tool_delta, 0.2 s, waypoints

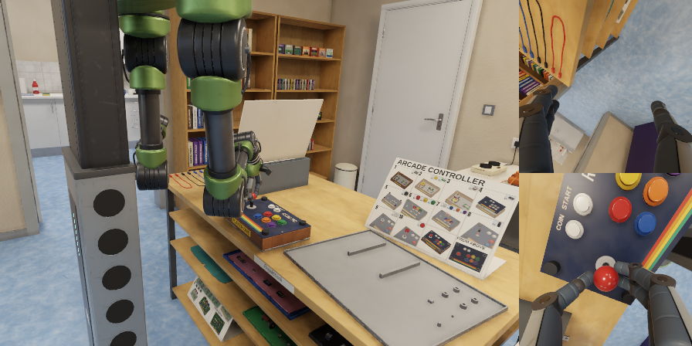R -10 461 1197, 0 100 -1, -47 -1 -88, 27, tips 0 -23 144, 12 20 145, -12 22 146. L -484 425 1406, -17 83 53, -50 39 -78, 126, tips 0 75 145, 12 -74 147, -12 -74 147. Base. Camera 1366, 1 29 96, 100 -4 0

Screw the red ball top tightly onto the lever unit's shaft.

R501501500500499546484t500519492i500487495m500485495 L500500499 B500500500
